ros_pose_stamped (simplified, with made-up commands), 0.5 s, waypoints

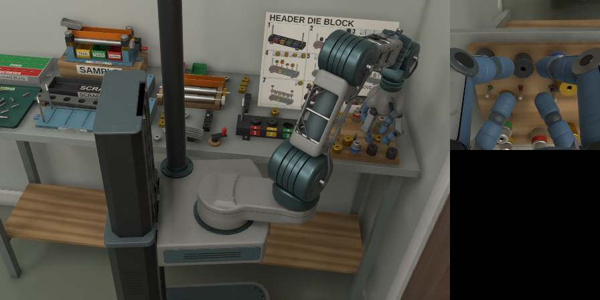R 506 229 91, -1 0 -100, -57 82 0, 39, tips 0 -29 157, 29 0 157, 0 29 158, -29 0 157. Base. Camera -25 -837 963, 7 75 -65, 100 -7 3
pose: {position: {x: 0.5055, y: 0.2289, z: 0.0914}, orientation: {x: 0.296, y: -0.955, z: 0.000, w: 0.003}}
gripper: {position: 0.0386}
thumb: {thumb_x: 0.0000, thumb_y: -0.0286, thumb_z: 0.1574}
index: {index_x: 0.0289, index_y: 0.0000, index_z: 0.1573}
middle: {middle_x: 0.0000, middle_y: 0.0290, middle_z: 0.1576}
ring: {ring_x: -0.0289, ring_y: 0.0000, ring_z: 0.1573}
base: {forward: 0.0000, left: 0.0000, turn_left: 0.000}

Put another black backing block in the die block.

pose: {position: {x: 0.5089, y: 0.2300, z: 0.0854}, orientation: {x: 0.295, y: -0.956, z: 0.001, w: 0.000}}
thumb: {thumb_x: 0.0000, thumb_y: -0.0285, thumb_z: 0.1575}
index: {index_x: 0.0286, index_y: 0.0000, index_z: 0.1573}
middle: {middle_x: 0.0000, middle_y: 0.0289, middle_z: 0.1576}
ring: {ring_x: -0.0293, ring_y: 0.0000, ring_z: 0.1574}
base: {forward: 0.0002, left: 0.0000, turn_left: 0.000}
